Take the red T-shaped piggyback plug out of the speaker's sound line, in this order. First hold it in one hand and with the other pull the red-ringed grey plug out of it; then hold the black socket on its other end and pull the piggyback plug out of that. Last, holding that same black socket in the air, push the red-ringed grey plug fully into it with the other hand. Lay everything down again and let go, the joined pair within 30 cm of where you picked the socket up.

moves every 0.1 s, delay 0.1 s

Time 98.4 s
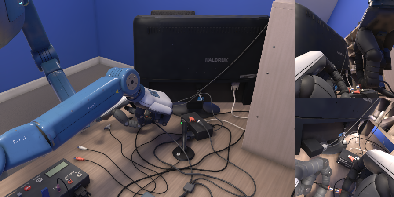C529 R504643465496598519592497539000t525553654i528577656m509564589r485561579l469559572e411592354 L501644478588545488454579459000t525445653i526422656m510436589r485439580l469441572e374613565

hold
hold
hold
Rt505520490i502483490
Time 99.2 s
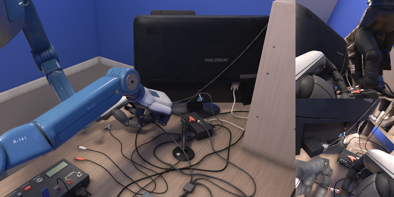C529 R504643466495598519592497540000t525553654i528577656m509564589r485561579l469559572e411592354 L501644478588545488454579459000t525445653i526422656m510436589r485439580l469441572e374614565

R498499501501502500500
R498499501501502500500
R498499501501502499500
R498499502500502499500
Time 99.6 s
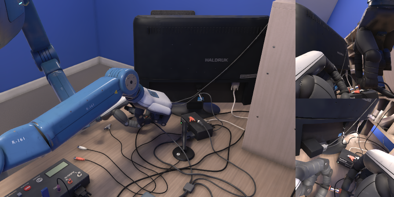C529 R504643466496598520593496537000t525553654i528577656m509564589r485561579l469559572e410593354 L501644478588545488454579459000t525445653i526422656m510436589r485439580l469441572e374613565

R498500503
R498500503
R497500504
R497499504
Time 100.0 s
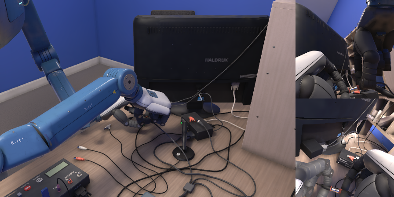C529 R504643467497598520593496536000t525553654i528577656m509564589r485561579l469559572e409594355 L501644478588545488454579459000t525445653i526422656m510436589r485439580l469441572e374613565

R497499504
R497499504t506519489
R497499504
R498499504
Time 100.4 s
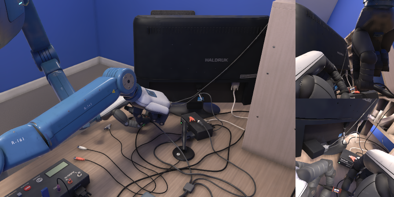C529 R503644468497598520593496536000t526553654i528577656m509564589r485561579l469559572e409594356 L501644478588545488454579459000t525445653i526422656m510436589r485439580l469441572e374613565

R498499503
R498499503
hold
hold
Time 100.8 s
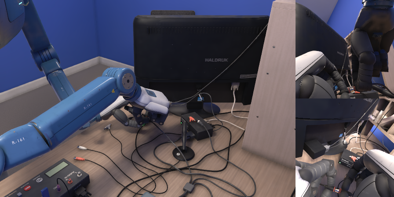C529 R502644468497598520593496536000t526553654i528577656m509564589r485561579l469559572e409594357 L501644478588545488454579459000t525445653i526422656m510436589r485439580l469441572e374613565

R499498501
R500498499
R501498498
R501498498
R501498498
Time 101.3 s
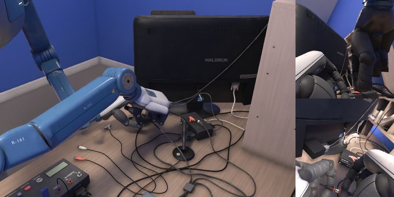C529 R503644468497598520593496536000t526553654i529577656m509564589r485561579l469559572e409594356 L501644477588545488454579459000t525445653i526422656m510436589r485439580l469441572e374614565

hold
R500498499
hold
Lt502483492
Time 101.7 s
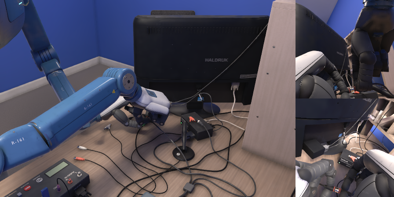C529 R503643468497598520593496536000t527553654i529577656m509564589r485561579l469559572e409594356 L502644477588545488454579459000t526445653i526422656m510436589r485439580l469441572e374614564

hold
Lt501491496i502510495
Lt501500500i500501500
Lt500501500i500500499
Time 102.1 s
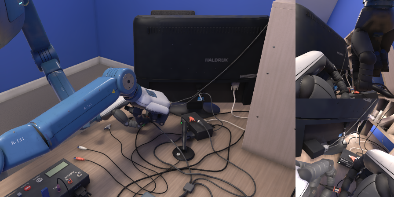C529 R503643467497598520593496536000t527553654i529577656m509564589r485561579l469559572e409594356 L502644477588545488454579459000t526446654i526422657m510436589r485439580l469441572e374614564

Li500500499
Lt500500499i500500499
Lt500501499i500500499
R499499501 Lt500505500i500496499m500500501r500500501l500500501
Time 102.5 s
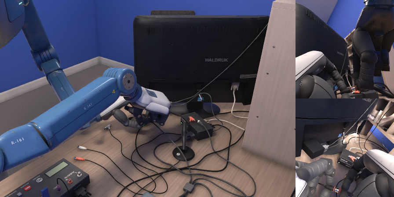C529 R503643467497598520593496536000t527553654i529577656m509564589r485561579l469559572e409594356 L501644478588545488454579459000t526448654i526420656m509436589r485439580l469441572e374614565

Lt499508500i499491499m500501507r501503504l500500504
Lt499506501i499490500m500501508r500503509l500501505
Li499495501m499500508r500500506l501503508
Li500500501m499500508r500501504l501502505
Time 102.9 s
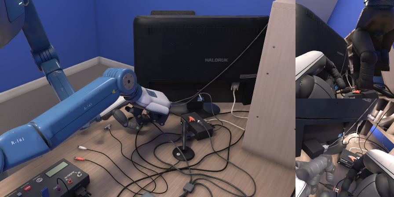C529 R503643467497598520593496536000t527553654i529577656m509564589r485561579l469559572e409594356 L501644478588545488454579459010t525455654i525410656m509437597r486442587l469443579e374614565

Lm500501507r500500503
Li500502500m500500503r500500503l501500502
R498499502 Lm500500502r500500503l501500502
Lm500501502r500500503l501500502
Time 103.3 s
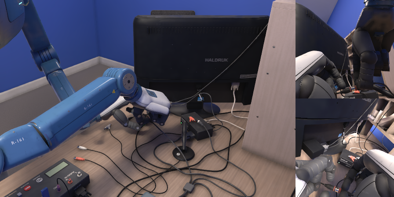C529 R503643467497598520593496536000t527553654i529577656m509564589r485561579l469559572e409594356 L501644478588545488454579459009t525455655i525412657m509437603r486442591l469444583e374613565

R498499502 Lm500501502l500501502
L498498501m500500502r500501502l500501501
L496497501
L491495502l501500500
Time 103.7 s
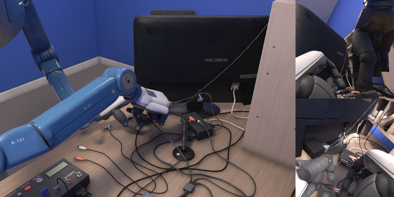C529 R503644468497598520593496536000t527553654i529577656m509564589r485561579l469559572e409594356 L501644478588545488454579459009t525455655i525412657m509438605r486443594l469445584e374614565

L487493503
L481491504
L477489505
L474488507500500500500t500504500i500497500e486498515
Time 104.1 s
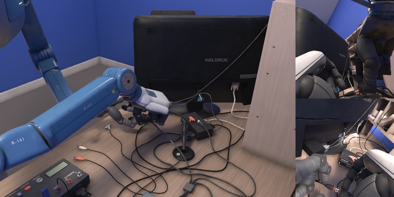C529 R503643468497598520593496536000t527553654i529577656m509564589r485561579l469559572e409594356 L494641479588546488454579459009t525455655i525412657m509438605r486443594l470444584e368613568

L471487510t499507500i499493500
R499500501 L470487511t499510501i499490500
R499502502501500501500 L472489511t499508501i499492500
R499507502502500501500 L477491509
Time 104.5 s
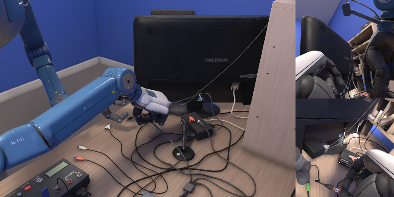C529 R503644468496598521593496536000t527553654i529577656m509564589r485561579l469559572e409594356 L482636483588546488453578459024t523465655i524402657m509438606r486443594l470444584e360612576

R500512502502500501500 L485494506t500502499
R500517502503500501500 L492497504
R500520504504500502500
R500522503504501502500
